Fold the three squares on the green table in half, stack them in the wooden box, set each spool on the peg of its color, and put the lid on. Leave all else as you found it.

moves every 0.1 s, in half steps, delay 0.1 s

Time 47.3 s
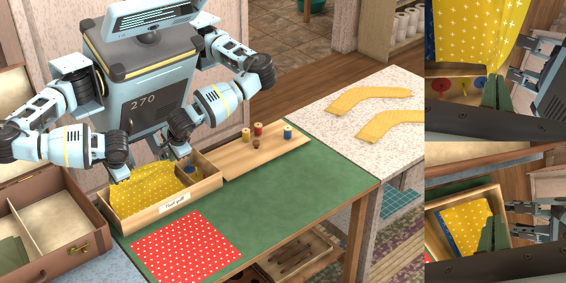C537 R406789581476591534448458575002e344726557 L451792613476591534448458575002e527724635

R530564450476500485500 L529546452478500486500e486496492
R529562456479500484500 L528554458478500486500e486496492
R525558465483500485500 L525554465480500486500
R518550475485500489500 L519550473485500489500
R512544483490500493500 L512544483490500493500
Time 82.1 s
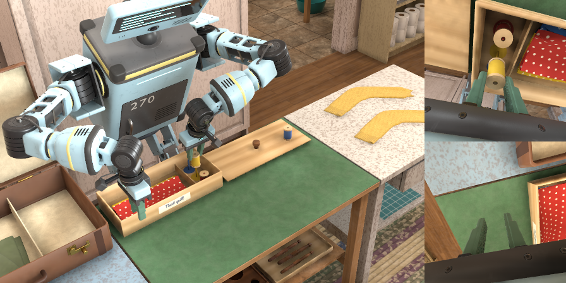C537 R433776530500600500443500582030e360719552 L469794618484596523418500443030e540719646

L500550500
L500546500
L500540500
L500526500
hold
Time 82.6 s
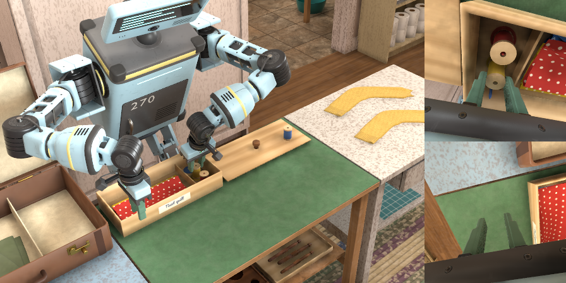C537 R433775530500600500443500582030e360719552 L469806618484596523418500443030e539727644

hold
hold
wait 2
L501502498498500499510
L501500498498500499509
L500496500
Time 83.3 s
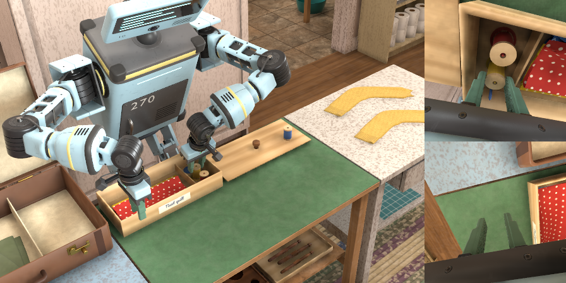C537 R433776530500600500443500582030e360719552 L469807618484596522418500443039e539727644

L500480500
L502462501e502472505
L510438507e510456516
L523426513e523448531
L549448527496500498503e537464548
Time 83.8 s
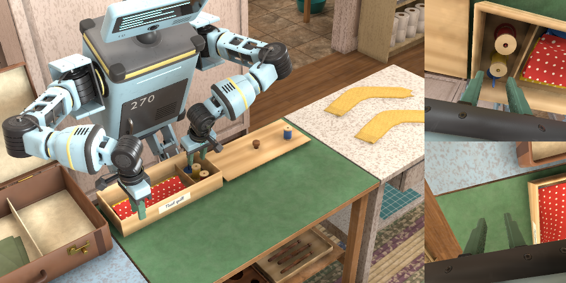C537 R433775530500600500443500582030e360718553 L471796619484596522418500443039e540722646

L575478543495500496500
L588496549495500496500
L589502550494500495500
L588502549494500495500
L588502549494500495503e545496600
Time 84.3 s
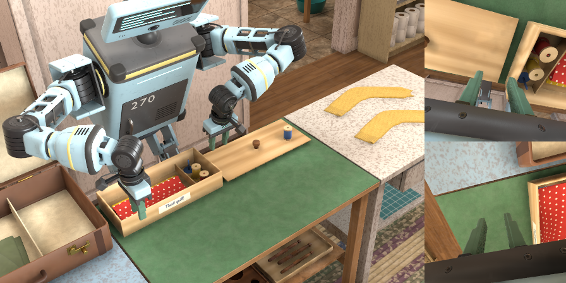C537 R433775530500600500443500582030e360718552 L492792630488598516418500443042e554716665

L588502549494500495500e537498603
L589502550494500495500e530502608
L589502550495500496500e523506612
L587504551495500496500
L588504549494500495500
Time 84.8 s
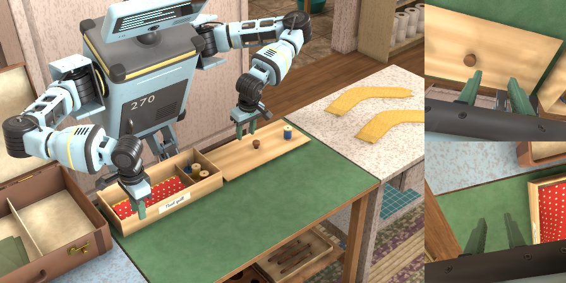C537 R433775530500600500443500582030e360718553 L517792644492599510418499443045e564717695

L588502549494500495504
L588502549494500495500
L588504549494500493500
L587504546494500493500
L581502544494500495500
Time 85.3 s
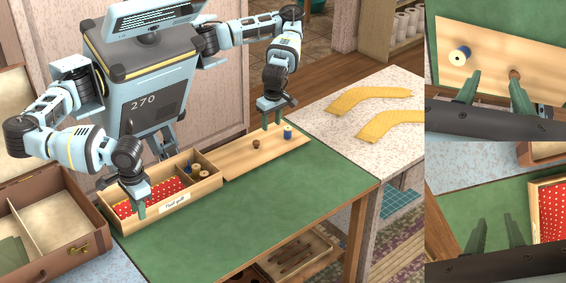C537 R433775530500600500443500582030e360718552 L541793658497600504418500443049e563724726

L568502538495500496500
L551502528497500497500
L526502514
L509500504
hold
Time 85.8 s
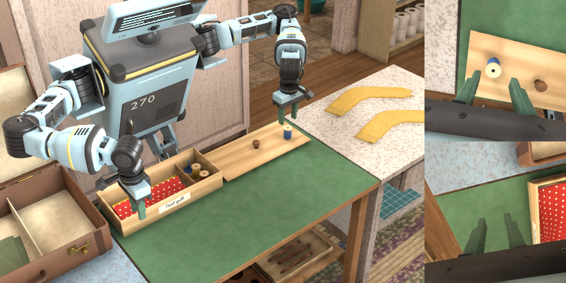C537 R433775530500600500443500582030e360718552 L555794665500600500418500443049e558729741

hold
L500514500
L501528503
L502538505
L502542505500500500497
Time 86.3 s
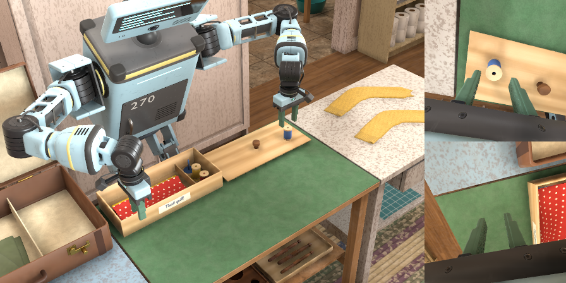C537 R433775530500600500443500582030e360718552 L555798665500600501418500443049e558729741

L501538503
L500530500
L500516500
L500506500
hold
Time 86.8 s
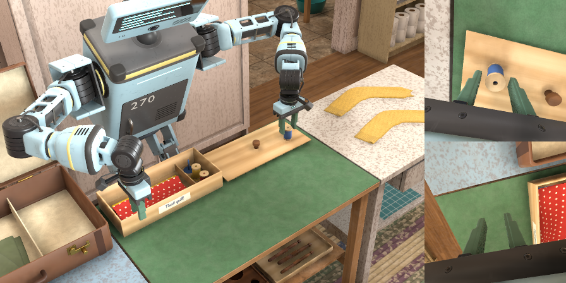C537 R433775530500600500443500582030e360718552 L555805666500600501418500443046e558731740

L500500500500500500460
L500500500500500500460
L500500500498500499460
L500500500500500500469
L500500500500500500500
hold
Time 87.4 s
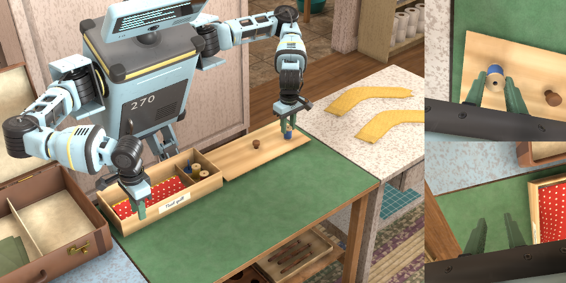C537 R433775530500600500443500582030e360718552 L555805666500600500418500443031e558731740

hold
L496476498
L493450497
L484428492
L470418488
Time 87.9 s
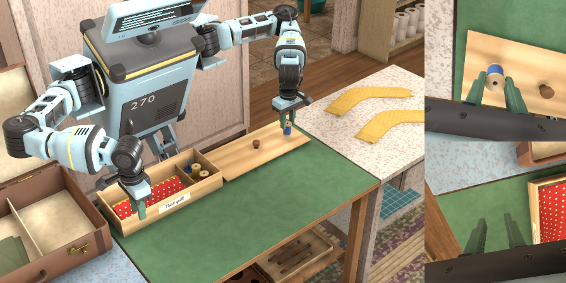C537 R433775530500600500443500582030e360718552 L554798665500600500418500443031e558730741

L446438479e513478477
L422466469e522472453
L408488465e526470435
L405500463e523472420
L403502462e521470406
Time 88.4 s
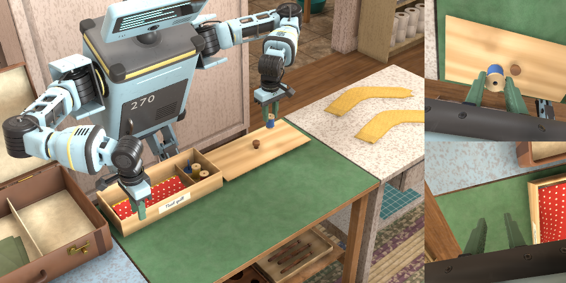C537 R433776530500600500443500582030e360718552 L535787658501600500418501443031e561724732

L403502462e515466395
L404502460
L413504460502500501500
L444502474
hold
